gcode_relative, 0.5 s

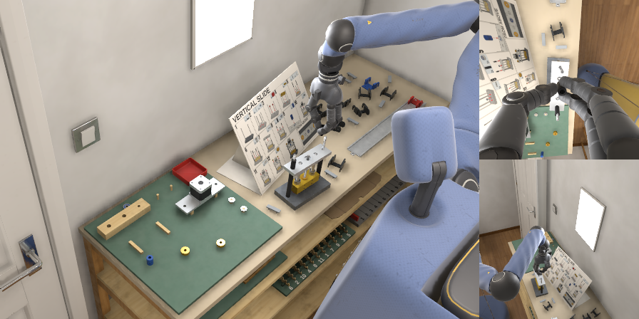R 556 -387 1115, -6 1 -100, -100 8 6, 1, tips 0 -13 176, 15 10 178, -15 10 178. Base. Camera -219 916 2334, 47 -56 -68, -73 -69 6

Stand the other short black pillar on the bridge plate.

G91 G1 X-4.0 Y-17.0 Z-6.0 A-0.1 B0.1 C-0.6 S0.0
